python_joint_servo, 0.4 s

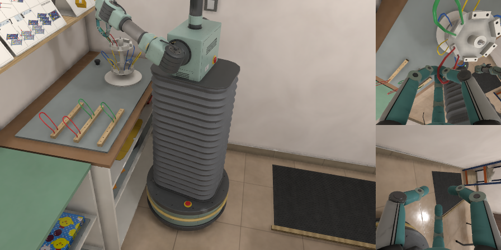R joints 19 26 -131 63 -134 72 72, -89 -395 468, -63 -53 -57, -78 42 47, 45, tips 0 -31 147, 27 15 146, -27 16 147. L joints 112 -5 -103 48 -102 115 -78, 574 -50 1102, 0 0 -100, -3 -100 0, 0, tips 0 8 146, 6 -2 146, -6 -3 146. Torso joints 358. Base. Camera -494 1366 1781, 29 -75 -60, -92 -39 5
right.servo_j([0.336, 0.462, -2.293, 1.108, -2.342, 1.259, 1.253])
right.gripper.move(0.045)
right.move_thumb(0.000, -0.031, 0.147)
right.move_index(0.027, 0.015, 0.146)
right.move_middle(-0.027, 0.016, 0.147)
left.servo_j([1.955, -0.093, -1.803, 0.845, -1.775, 2.000, -1.360])
left.gripper.move(0.000)
left.move_thumb(0.000, 0.008, 0.146)
left.move_index(0.006, -0.002, 0.146)
left.move_middle(-0.006, -0.003, 0.146)
torso.move(0.358)
base.move(0.000, 0.000, 0.000)

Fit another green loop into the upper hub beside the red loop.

right.servo_j([0.336, 0.462, -2.293, 1.107, -2.341, 1.258, 1.251])
right.move_index(0.026, 0.016, 0.146)
right.move_middle(-0.027, 0.016, 0.146)
left.servo_j([1.962, -0.046, -1.771, 0.970, -1.781, 1.974, -1.153])
left.gripper.move(0.001)
left.move_thumb(0.000, 0.003, 0.144)
left.move_index(0.000, 0.000, 0.143)
left.move_middle(0.000, 0.000, 0.143)
